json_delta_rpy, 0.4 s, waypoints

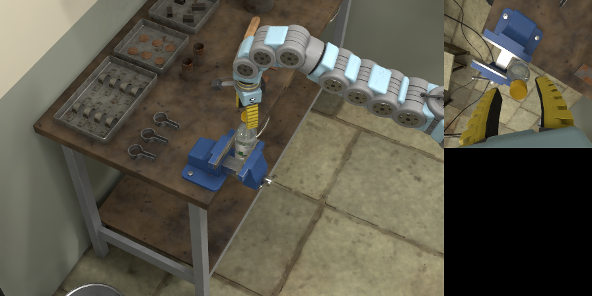R 760 173 230, 0 0 -100, 89 -46 0, 62. Base. Camera -53 1082 1656, 43 -43 -79, -71 -71 0

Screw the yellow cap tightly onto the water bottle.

{"arm": {"position": {"x": 1.8, "y": -5.6, "z": 30.5}, "rotation": {"roll": 0.0, "pitch": -0.1, "yaw": -1.8}, "grip": 0.99}, "base": {"forward": -0.1, "left": 0.0, "turn_left": 0.0}}
